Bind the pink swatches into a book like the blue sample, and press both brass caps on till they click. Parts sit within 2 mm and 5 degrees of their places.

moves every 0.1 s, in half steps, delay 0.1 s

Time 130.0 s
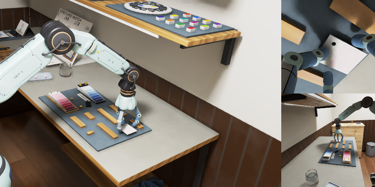C527 R507705571500600500567500426051t500494645i541523647m459524647e441599533

R500502500
hold
hold
hold
Ri490494500m510494500
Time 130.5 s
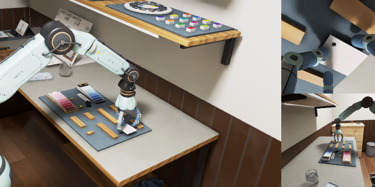C527 R507705571500600500567500426051t500494645i541523647m459524647e442599533

hold
Ri490494500m510494500
Ri493496500m507496500
hold
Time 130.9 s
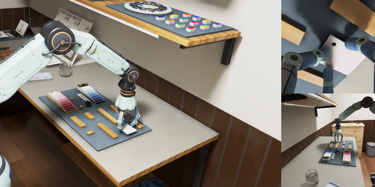C527 R507705571500600500567500426036t500494645i531518647m469518647e442599533

Rt500501501i496498500m504498499
Rt500500501i494497499m507496498
Ri491497498m510495497
Ri489496497m512495496
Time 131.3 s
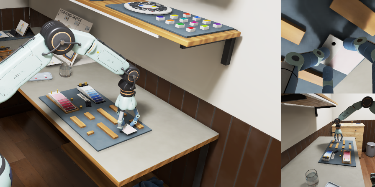C527 R507705571500600500567500426034t500494646i530517647m469517647e441599533

Rt500500499i487496496m514496496
Ri486497496m515497496
hold
R500498500t500500501i495500499m505501500
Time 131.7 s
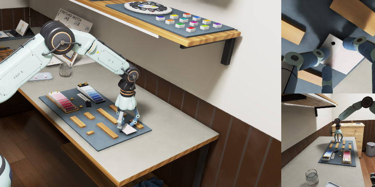C527 R507705571500600500567500426034t500494645i530516647m469515647e442599533

R500490500i493501498m508502499
R499476502i490501497m511502498
R489456508i489500497m513501497
R474446516i486499496m514499496
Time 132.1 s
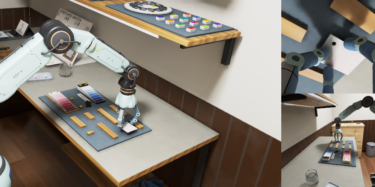C527 R507702571500600500567500426035t500494646i531517647m470518648e441598533

R451460532i484498496m514498496
R431484547
R421498553
R420500555
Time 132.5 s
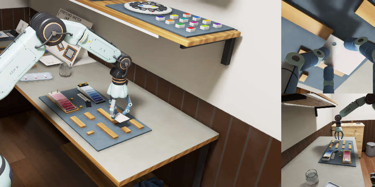C527 R495695579500600500567500426035t500494646i531517647m470519648e433592534

R420500555
R420500555502500501500
R418500554
R419500552
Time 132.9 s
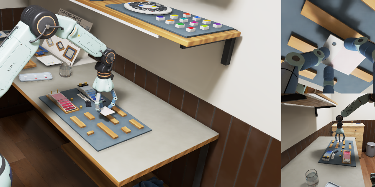C527 R478695591500600501567500426035t500494646i531517647m470519648e425588538

R421500553
R421500553501500503500
R421500553
R423500554
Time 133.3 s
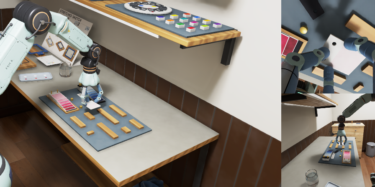C527 R460695603500600501567501426035t500494646i531517647m470519648e418586541

R420500555502500501500
R420500555
R420500555
R420500555
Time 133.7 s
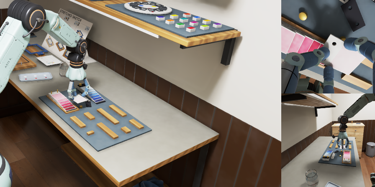C527 R443695614500600501567501426035t500494646i531517647m470519648e412586546

R421500553502500501500
R421500553
R421502553
R427504549
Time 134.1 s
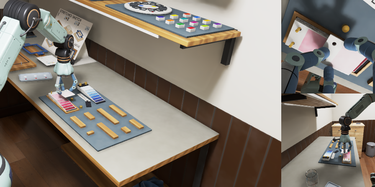C527 R428695625500600502567502426035t500494646i531517647m470519648e406588552

R446508538
R464512525
R483508512
hold
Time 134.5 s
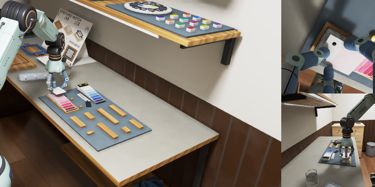C527 R415697633499600502567502426035t500494646i531517647m470519648e401590558

hold
R501500498502500501500
hold
R500500500
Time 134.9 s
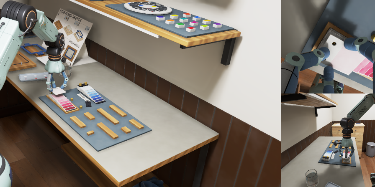C527 R415697633499600503567503426035t500494646i531517647m470519648e401591558

hold
R498500499501504503500
R497500496500506504500
R498500495500506504500
R499502497
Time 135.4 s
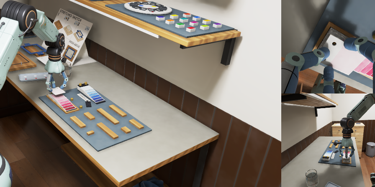C527 R414697633497600503565504424035t500494646i531517647m470519648e401590557

R500506500
R500508500
hold
R500502500
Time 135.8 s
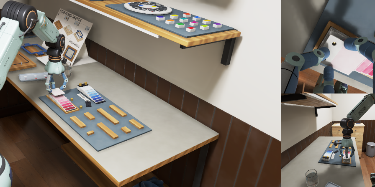C527 R414698633496600503564505423035t500494646i531517647m470519648e401591557

hold
hold
hold
R501500503
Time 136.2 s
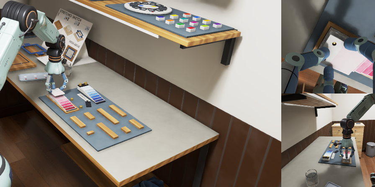C527 R414698633496600503564505423035t500494646i531517647m470519648e402591558

R501504503
R500508500
R500512500
R500514500
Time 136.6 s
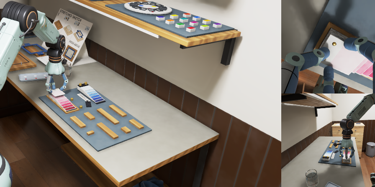C527 R414699633496600503564505423035t500494646i531517647m470519648e402591558

R500510500
R500504500
hold
hold
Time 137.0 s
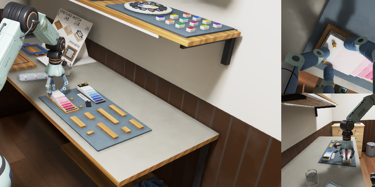C527 R414701633496600503564505423035t500494646i531517647m470519648e402592559

Ri510506500m490506500
Ri511506500m489506500
Ri512506501m488506501
Ri509504500m492504500
Ri502501499m498500499
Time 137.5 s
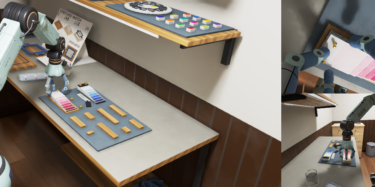C527 R414701633496600503564505423049t500494646i540523647m461524648e402592559

hold
Ri498499499
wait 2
R500492500t500479500i482490500m517490499
R500482500
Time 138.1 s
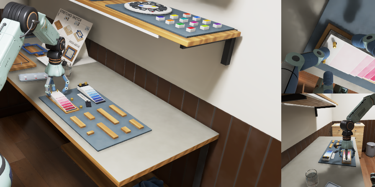C527 R414701633496600503564505423051t500494646i541523646m459524647e402592559

R500476500i485492500m515491500
R500478500500496500500
R503484499500478500500i498499500
R507488499500458500500
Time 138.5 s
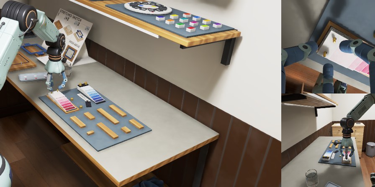C527 R414697633496600503566505425039t500473646i524514647m476514647e401590557

R514492498499444502500
R518496495499436502500
R522500495499430502500
R528500493500424500500
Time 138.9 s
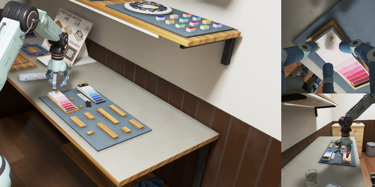C527 R417695632495600501591505460038t500473646i524514647m476514647e403591557

R533502491500420500500
R536500491499416502500
R538500490501412503500
R541500489501410503500
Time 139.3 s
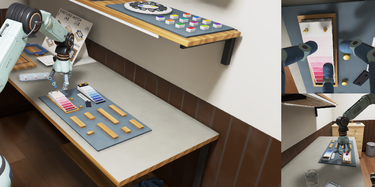C527 R425695630494600498598506519038t500473646i524514647m476514647e406592558

R542500487502406501500
R545500489502404501500
R545500489501402503500
R545502489501400503500
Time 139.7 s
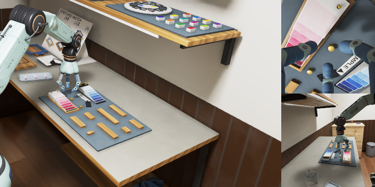C527 R434695628496600495562506578038t500473646i524514647m476514647e409593557

R545500489502400501500
R544500488502400501500
R542500487501402503500
R541500489501404503500
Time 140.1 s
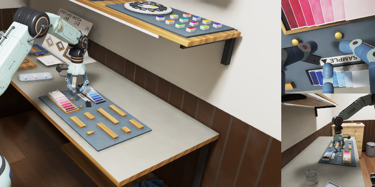C527 R444695625498600494493505600038t500473646i524514647m476514647e413595557

R540502490504404502500
R538504490504406502500
R534502490502410501500
R529502492502412501500
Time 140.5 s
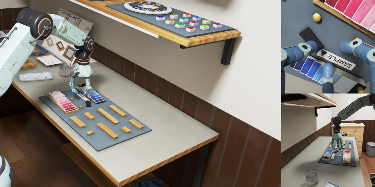C527 R452696623500600496430503572038t500473646i524514647m476514647e416595555

R523504493503416504500
R520504494503422504500
R515504496504428502500
R508504497504432502500
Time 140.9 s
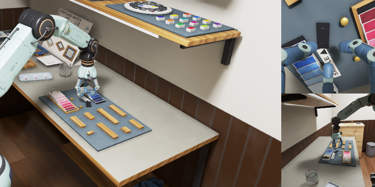C527 R458697621500600498402501519038t500473646i524514647m476514647e418596554

R503502499502440501500
R501502498502450501500
R500502500502470501500
hold
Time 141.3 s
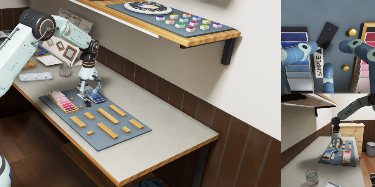C527 R458697621500600500402500478038t500473646i524514647m476514647e419595554

R500500500500498500500
hold
hold
R499520497
R500542496
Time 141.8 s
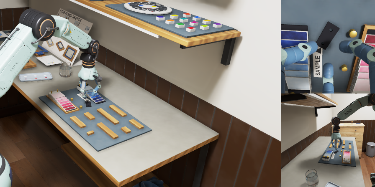C527 R458697621500600500403500476038t500473646i524514647m476514647e419595554

R501544498
R500536500
R500528500
R501524498
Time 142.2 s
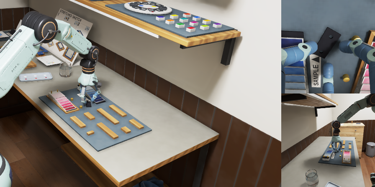C527 R458705621500600500403500476038t500473646i524514647m476514647e420598556

hold
R500504500
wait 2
Rt500510500i491495500m504497500
hold
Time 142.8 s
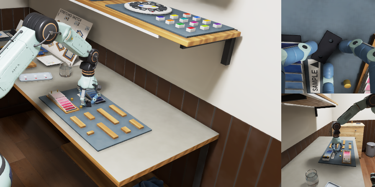C527 R458708621500600500403500476038t500473646i524514647m477514647e421599556

Rt500504500i495497500m505497500
Rt500497500i493496499m505497500
Rt500502500i496497498m503498499
Rt500506498i491494496m507496496
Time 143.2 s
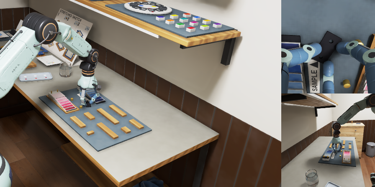C527 R458708620500600500403500476028t500479646i519512648m481511647e421599556

hold
hold
hold
R500500500
